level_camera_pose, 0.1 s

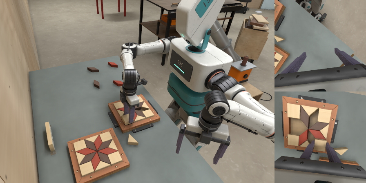R -13 739 724, -1 100 0, 44 0 -90, 50. L 251 629 428, 0 100 0, 95 0 -30, 128. Base. Camera 1657, 3 62 79, 100 -4 0
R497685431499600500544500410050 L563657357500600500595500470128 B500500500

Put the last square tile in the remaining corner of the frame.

R497686431499600500544500410040
